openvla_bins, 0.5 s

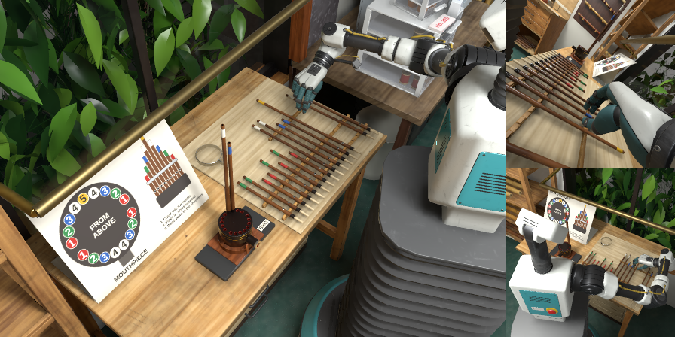R 167 -199 1545, -23 83 52, -57 32 -76, 14, tips 15 32 125, 24 62 126, 6 61 126, -10 40 66, -22 39 59. Base. Camera 1136, 0 -65 -76

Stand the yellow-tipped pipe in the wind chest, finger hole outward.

128 128 129 128 128 128 37 128 128 128 128 128 128 128 128 128 128 128 128 128 128 128 128 128 128
